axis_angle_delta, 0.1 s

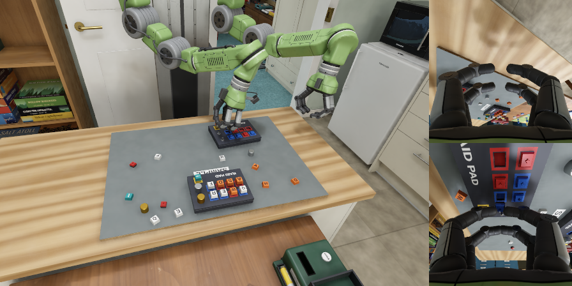R 446 78 60, 4 -32 -95, 99 14 0, 9, tips 19 -12 131, 18 12 131, -18 5 130, -18 -5 130. L 471 386 95, 13 -20 -97, 84 54 0, 17, tips 18 16 131, 18 -17 131, -18 -17 131, -18 17 131. Base. Camera 1118 -107 546, -76 18 -63, 20 98 4

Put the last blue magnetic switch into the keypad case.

right position: 0.1 0.5 -0.7; rotation: 0.87 0.34 -0.36 0.5; gripper: 0.0; thumb: -0.1 0.9 -0.7; index: 0.0 -1.5 -0.9; middle: 0.0 -1.3 -0.9; ring: 0.0 1.3 -0.8
left position: 0.0 0.0 0.0; gripper: 1.7; thumb: 0.0 0.1 0.0; index: 0.0 0.0 0.0; middle: 0.0 0.0 0.0; ring: 0.0 0.0 0.0
base: 0.0 0.0 0.0
